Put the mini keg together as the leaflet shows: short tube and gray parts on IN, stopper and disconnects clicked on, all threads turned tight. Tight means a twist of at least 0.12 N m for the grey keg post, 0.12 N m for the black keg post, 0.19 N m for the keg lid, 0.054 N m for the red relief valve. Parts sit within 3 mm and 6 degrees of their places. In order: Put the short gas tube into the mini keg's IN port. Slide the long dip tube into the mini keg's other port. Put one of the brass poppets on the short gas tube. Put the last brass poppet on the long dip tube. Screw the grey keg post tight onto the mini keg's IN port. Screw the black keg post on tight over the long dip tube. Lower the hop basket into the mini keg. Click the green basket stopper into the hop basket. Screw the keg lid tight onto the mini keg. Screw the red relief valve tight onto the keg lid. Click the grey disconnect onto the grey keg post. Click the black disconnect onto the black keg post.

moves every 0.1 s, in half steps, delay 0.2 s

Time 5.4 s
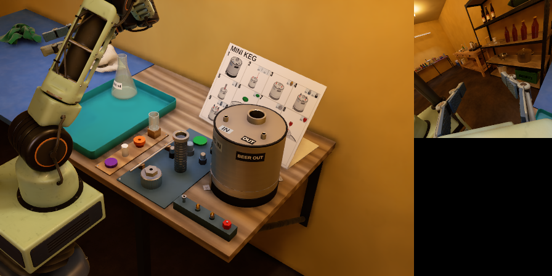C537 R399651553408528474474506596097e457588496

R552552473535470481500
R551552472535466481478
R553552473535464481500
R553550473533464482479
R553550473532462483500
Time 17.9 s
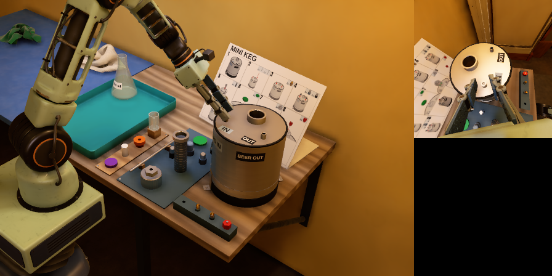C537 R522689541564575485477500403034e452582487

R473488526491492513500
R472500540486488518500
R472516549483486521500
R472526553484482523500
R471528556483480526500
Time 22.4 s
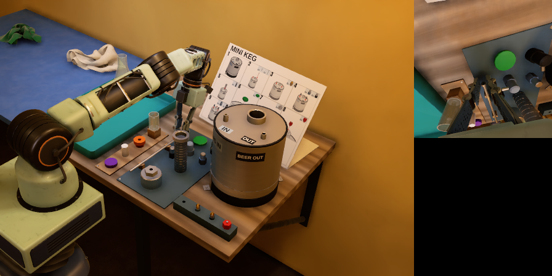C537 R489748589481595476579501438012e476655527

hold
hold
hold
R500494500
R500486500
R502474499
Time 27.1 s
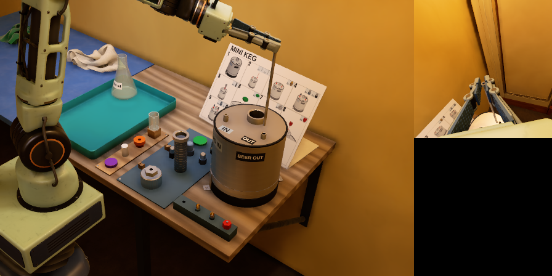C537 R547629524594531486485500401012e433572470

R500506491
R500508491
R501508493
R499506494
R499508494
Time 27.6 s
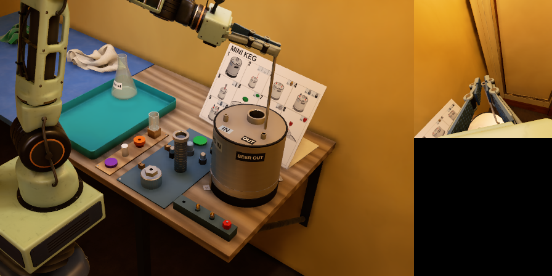C537 R547631522594530486485500401012e433572470

R499508494
R501508497
R500510500
R500510500
R500510500
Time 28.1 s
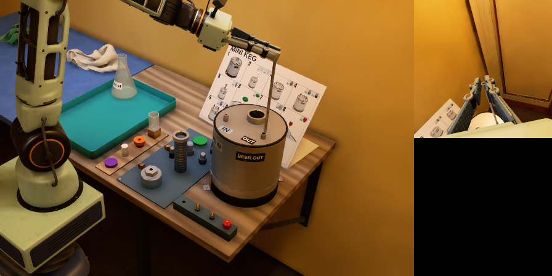C537 R547633521594530486485500401012e433572469

R500510500
R500508500
R498506501
hold
hold
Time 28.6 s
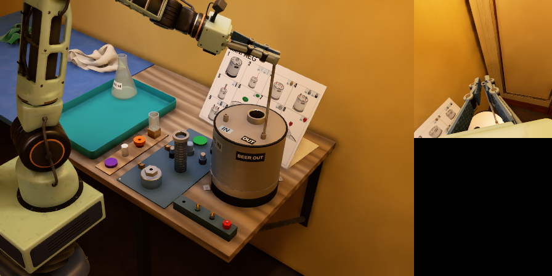C537 R547635521594530486485500401012e434572470

hold
R500502500
R500510500
R500522500
R500536500
R500550500
R500558500
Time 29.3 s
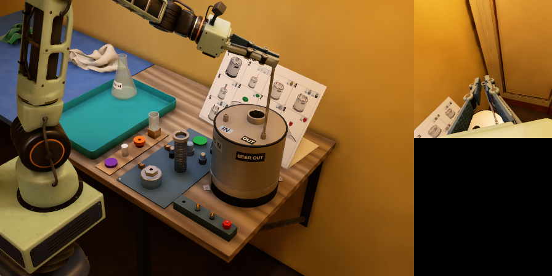C537 R547638521594530486485500401012e435572471

R500564500
R500566500
R502564499
R502564499
R500564500
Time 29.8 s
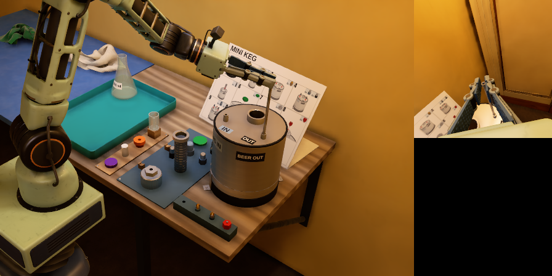C537 R547654521595529486485501401012e443575477

R500566500
R500564500
R500564500
R499562498
R500562500
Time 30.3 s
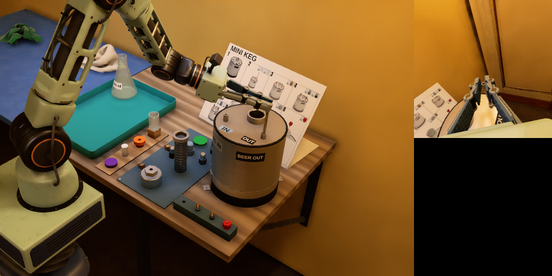C537 R547672521595529486486501401012e454582485

R500556500
R500546500
R500532500
R502520499
R502512499
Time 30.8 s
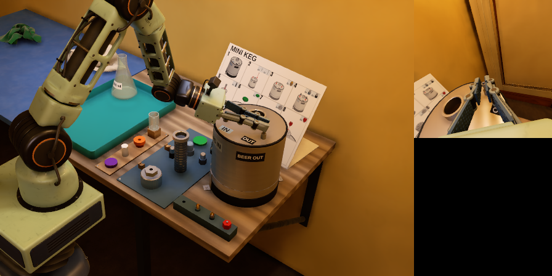C537 R547688521595529486486501401012e463590493

hold
R500502500
hold
hold
R502502499499500503522
hold
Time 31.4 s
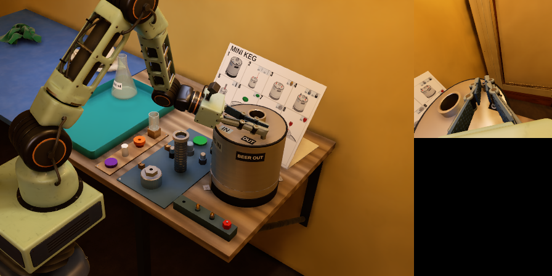C537 R547691521595530486485501401012e465592494

hold
hold
hold
hold
hold
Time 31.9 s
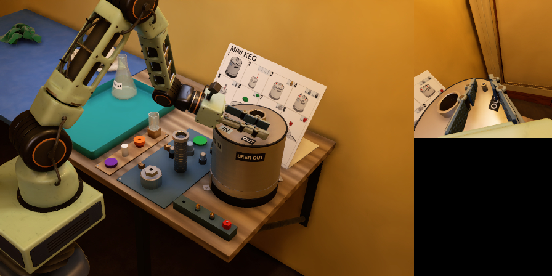C537 R547691521594531486485500401034e465592494

hold
hold
hold
hold
hold
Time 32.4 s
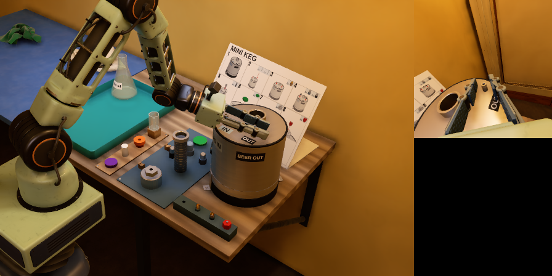C537 R547691521594531486485500401034e465592494

hold
hold
hold
hold
hold
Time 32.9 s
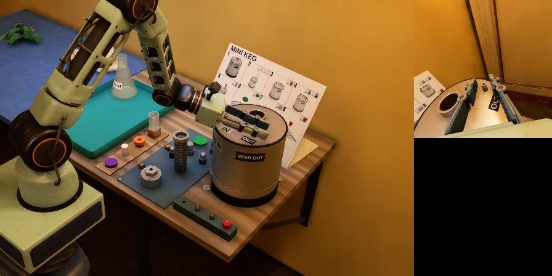C537 R547691521594531486485500401034e465592494

hold
R494496501
R486492502
R470486501501502502500
R454484495502504504500
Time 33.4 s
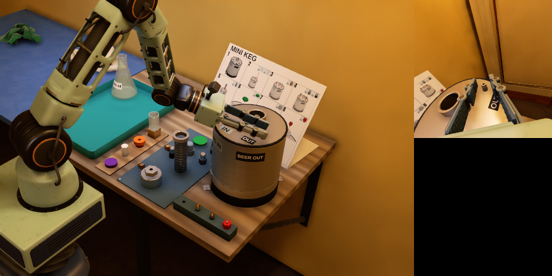C537 R546690521594531486486500401034e465592494

R433484485503504507500
R418488477504506514500
R409494468506510517500
R407502462507512519500
R414516463506512522500
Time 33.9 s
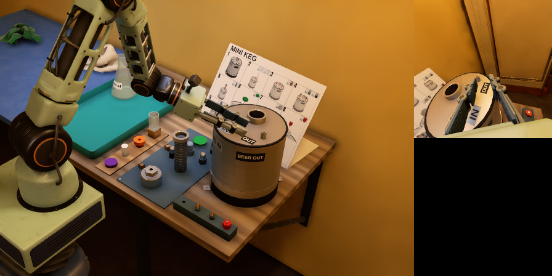C537 R529687517591538484482502402034e455584490

R423532468506512522500
R440556475506512522500
R453578480506512522500
R464594484506512522500e550532532
R469600486505512520500
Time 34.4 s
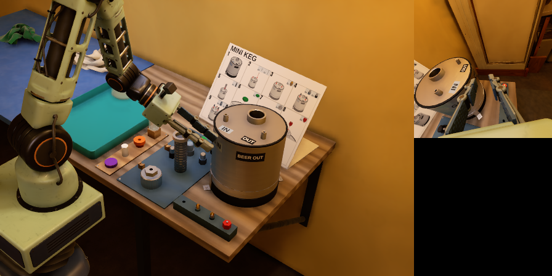C537 R509696509580555478471503404034e445578485

R472600487505512520500
R471598490505512520500
R473590489505512520500
R478574491505510515500
R484552494503506512500
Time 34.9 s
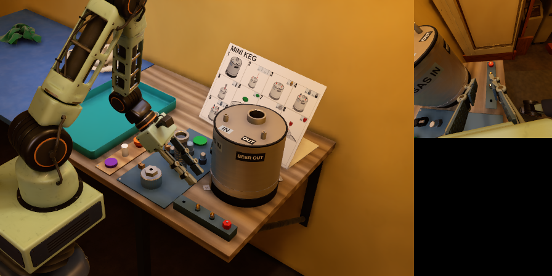C537 R500723505566570472460501408034e460590496

R489532496502502508500
R495514498502502504500
hold
hold
hold
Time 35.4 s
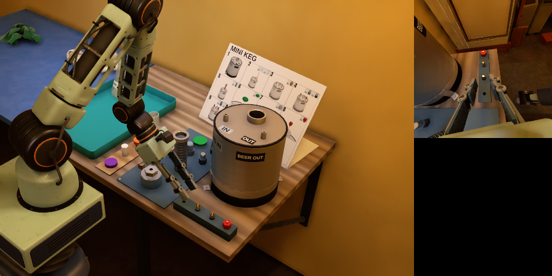C537 R497733504559575471456500410034e467597500

hold
R504504498500500500491
R509508496500500500488
R514516491
R519522489502498499500e524518495
R521524488e527520496
R519524489
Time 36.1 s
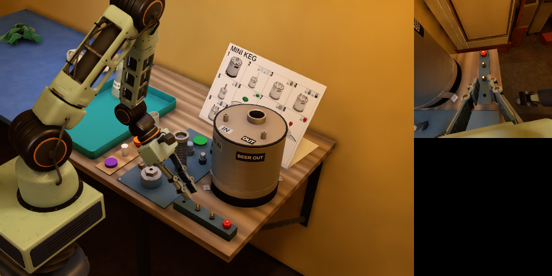C537 R499735503559575471456500410022e469599500

R518522491
R514520493
R509512496
R505506497
R504504498
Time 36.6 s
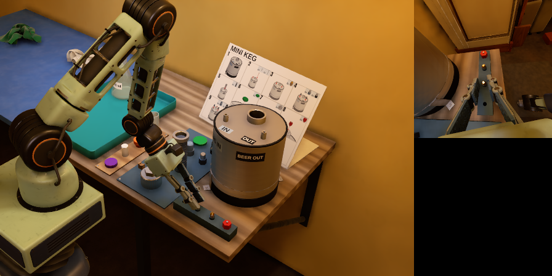C537 R504742500559575472456501410022e474604501

R502502499
hold
R500500500502500499478
hold
hold
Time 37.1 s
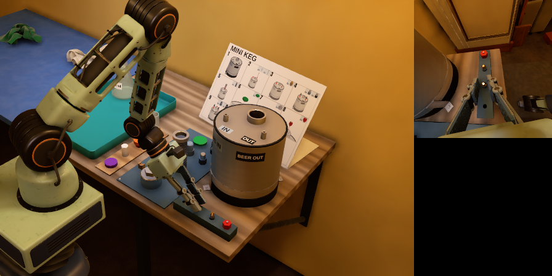C537 R505743500559575472456501410022e475605501

hold
hold
hold
hold
hold
